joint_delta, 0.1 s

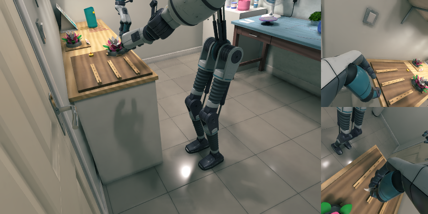R joints 98 92 -104 129 89 -56 -71, 430 -414 1008, 33 -29 -90, -11 93 -34, 0, tips 21 49 153, 34 66 155, 9 67 154. L joints 128 62 -147 127 14 1 140, 512 112 1080, -24 -79 -57, -97 20 14, 16, tips 22 -32 153, 23 -83 155, 9 -55 92. Torso joints 554. Base. Camera 791 1078 1398, -31 -77 -56, -91 41 -7

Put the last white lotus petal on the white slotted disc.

R494514516437609428242500t501505498i499497499m500498499 L500499500500500500500501t500500500i500500501m500500500 B500500500
